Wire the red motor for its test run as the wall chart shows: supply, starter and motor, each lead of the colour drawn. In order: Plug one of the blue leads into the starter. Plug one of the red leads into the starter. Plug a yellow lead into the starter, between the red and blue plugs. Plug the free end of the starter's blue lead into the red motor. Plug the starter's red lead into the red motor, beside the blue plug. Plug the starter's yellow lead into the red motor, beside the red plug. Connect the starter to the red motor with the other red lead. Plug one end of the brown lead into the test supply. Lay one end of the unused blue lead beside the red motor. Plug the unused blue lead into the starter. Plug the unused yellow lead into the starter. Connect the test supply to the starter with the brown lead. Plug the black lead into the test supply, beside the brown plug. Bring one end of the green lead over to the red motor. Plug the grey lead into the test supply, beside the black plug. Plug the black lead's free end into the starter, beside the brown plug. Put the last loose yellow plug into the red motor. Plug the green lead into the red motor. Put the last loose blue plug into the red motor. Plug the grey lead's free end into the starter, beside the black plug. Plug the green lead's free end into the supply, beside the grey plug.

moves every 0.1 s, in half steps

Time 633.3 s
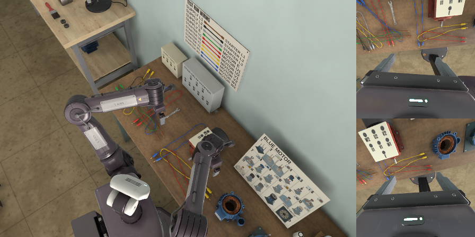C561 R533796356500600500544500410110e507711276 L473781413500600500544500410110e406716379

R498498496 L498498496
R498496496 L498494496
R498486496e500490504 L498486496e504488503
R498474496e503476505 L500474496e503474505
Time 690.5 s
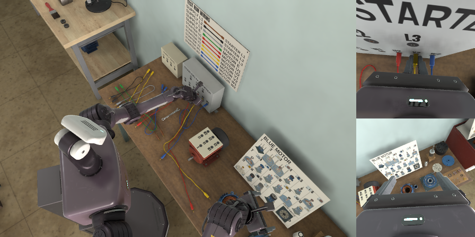C561 R577752296565573519527500404110e496711221 L535863486545583533560500420012e438794421

hold
hold
hold
L512498510
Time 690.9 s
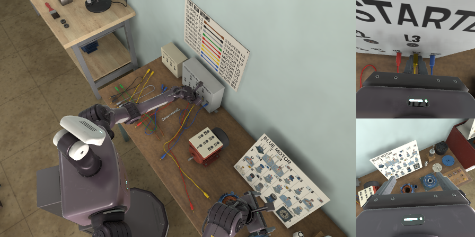C561 R577752296565573519527500404110e497711221 L535863486544583533560500420012e438794421

L505498506
L501498502
L496498497
hold
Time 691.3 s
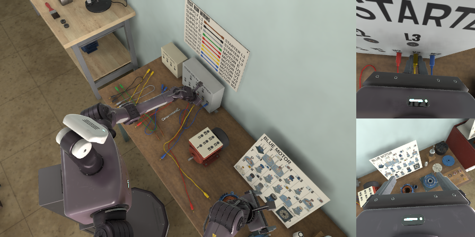C561 R578752297565574518527500404110e496711221 L535863486546582534560500420012e435795420

L498498496
hold
hold
L498498496500500500514
hold
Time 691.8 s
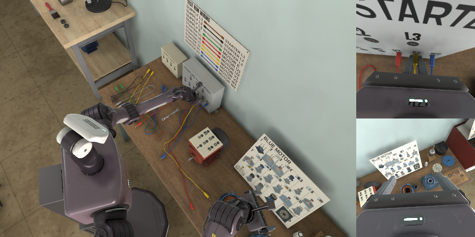C561 R578752297565574518527500404110e496711221 L535863486546582534560500420012e435796420

hold
hold
hold
hold
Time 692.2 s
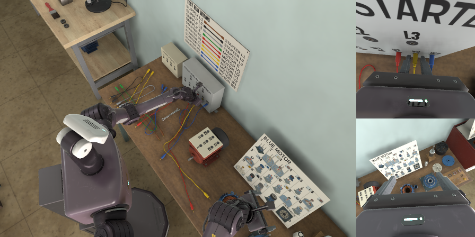C561 R577752297565574518527500404110e496711220 L535863485546582534560500420026e435796420

L496496500
L492492497
L487486491
L479478484
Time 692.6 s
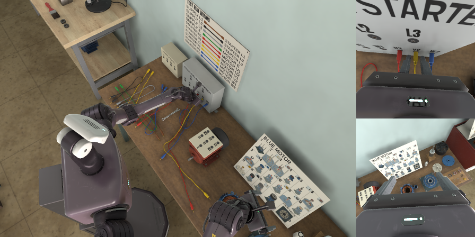C561 R578752297565574518527500404110e496711220 L533861485546582534560500420026e433796420

L473472477502504499500
L471472468503510501500
L471474459502520504500
R497498499499500498500 L477484449504532505500
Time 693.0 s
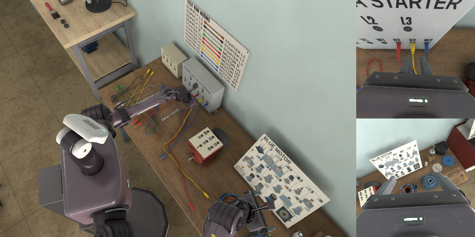C561 R577752297565573518527500404110e496711220 L527855476548582530550502413026e423800417

L483496442507542505500
L487504437508552507500
L488508435510558506500
L481508434512558510500
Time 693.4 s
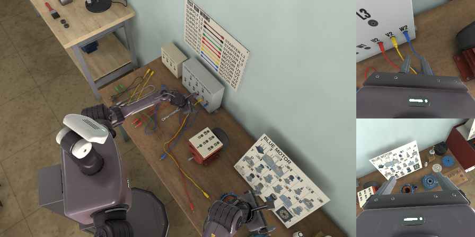C561 R577752297566573518527500404110e496711221 L524856462553583516512511401026e416799418

L472506434512558514500
L466504434510558520500
L460502437510558524500
R499498498 L457500439509558527500
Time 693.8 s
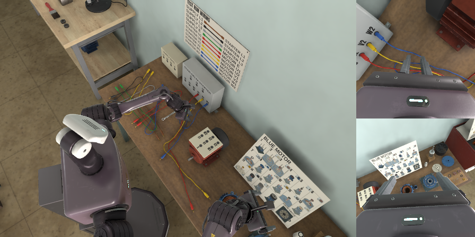C561 R577752297566573518527500404110e496711221 L516857448543590501466518408026e413796423

L455498440506558526500
L455496440504560522500
L455496440502562521500e522466540
L454496438497562521500e525452555
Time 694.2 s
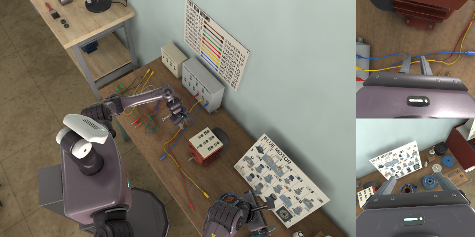C561 R578752297566573518527500404110e496711221 L506857434524596489426511434026e415791430

L451496441494562521500e527450551
L451496441490562516500e530454543
L453494441489562514500e532454538
L452494439486562512500e535452534
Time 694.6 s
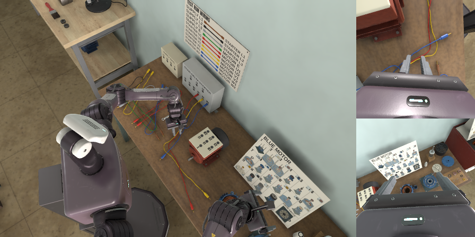C561 R578752297566573518527500404110e496711221 L496857421503597475403497476026e420781440

L454494438482562509500e537452531
L453494441479562508500e540458523
L454492442477560507500e541466516
L457496443473556504500e539476507
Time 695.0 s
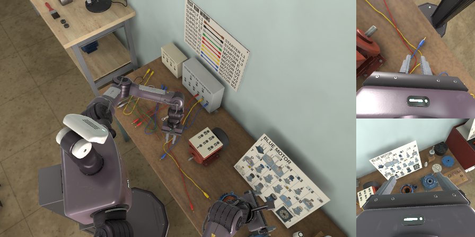C561 R578752297566573518527500404110e496711221 L485856408483591463403492524026e427771445

L458502447472552502500e538486499
L464516453476542501500e536494496
L470528461480532501500e536500491
L478538473487524500500e532504489
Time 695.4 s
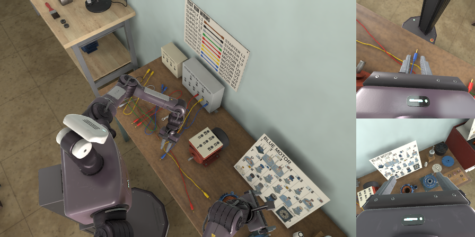C561 R577752297566573518527500404110e496711221 L478860399470584455415498552026e434769445

L485540483490514498500e530506488
L492532488493508499500e522506489
L496522495e518504491
L496510497
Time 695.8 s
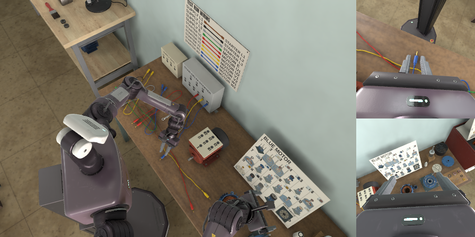C561 R578752297566573518527500404110e496711221 L477867397468582453418500557026e439770443

hold
hold
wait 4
R496498497
hold
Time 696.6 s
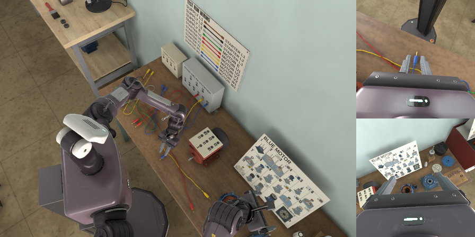C561 R578752297566573518527500404110e496711220 L477867397468582453418500557026e438770443

hold
hold
L497518499e515502495
L496536497e523506489
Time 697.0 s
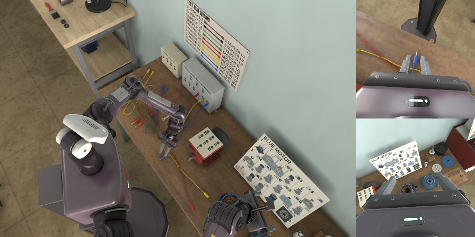C561 R577752297566573518527500404110e496711220 L476870396468582453418500557026e439770443

L496544497e521514483
L496544497
R497500499 L495536498
L496522497
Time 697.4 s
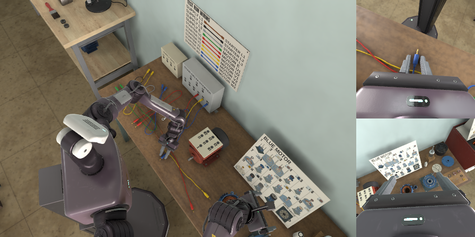C561 R578752297566573518527500404110e496711220 L476879396468582453418500557026e442773439

L496510497502500499500
R497498499
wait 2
L498500501500500500475
hold
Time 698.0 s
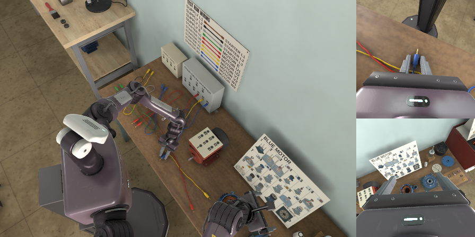C561 R578752297566573518527500404110e496711220 L476880396468582454418500557026e443774439

hold
hold
hold
hold
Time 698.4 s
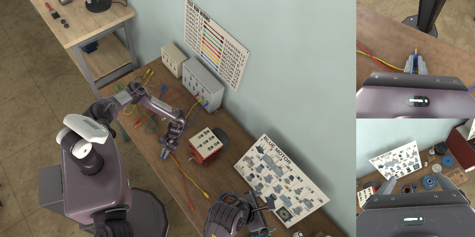C561 R578752296566573518527500404110e496711220 L476880396468583454418500557011e443774439

L497498499
L497492499
L500482500
L504468505501502497500
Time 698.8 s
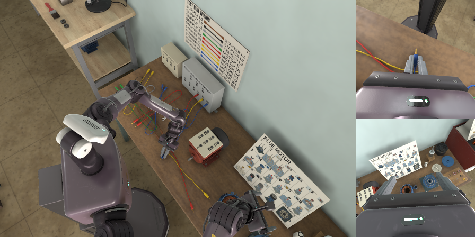C561 R578752297566573518527500404110e496711220 L476877396468583454418500557011e442773440

L507454510501506493500
L515438517502510486500
L526424525505516478500
L536414536509522469500
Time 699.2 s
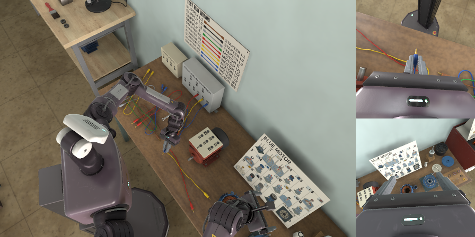C561 R578752297566573518527500404110e496711220 L481863401476588460425509565011e437766446

L543408541512530461500
L547404546513534458500
L551402549517536458500
L552402548521536461500
